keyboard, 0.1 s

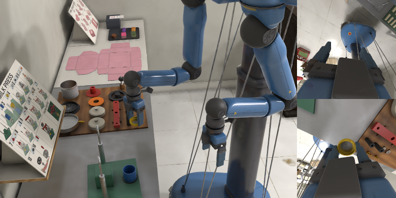R -113 1003 1295, 0 100 1, -70 -1 71, 56. L 201 961 1000, 0 100 0, -39 0 92, 94. Base. Camera 1115, -3 57 82, 100 5 0

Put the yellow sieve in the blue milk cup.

R> a2 f1 s23 x10
